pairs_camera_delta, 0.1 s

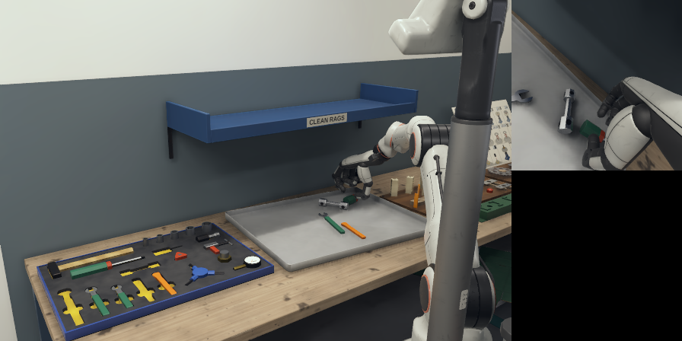R 335 90 1698, -9 92 38, -67 -34 66, 23, tips 24 35 155, 24 98 157, 9 62 106, -14 57 94, -30 55 85. Base. Camera 1436, -1 -96 -29

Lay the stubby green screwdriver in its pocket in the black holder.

position x=+0 y=+11 z=+3 rotation rx=+0.0 ry=+0.1 rz=+0.1 grip=-1 thumb thumb_x=+0 thumb_y=+0 thumb_z=+1 index index_x=+0 index_y=+0 index_z=+0 middle middle_x=+0 middle_y=+0 middle_z=-1 ring ring_x=+0 ring_y=+1 ring_z=+0 little little_x=+0 little_y=+0 little_z=+0 | base forward=+0 left=+0 turn_left=+0.0
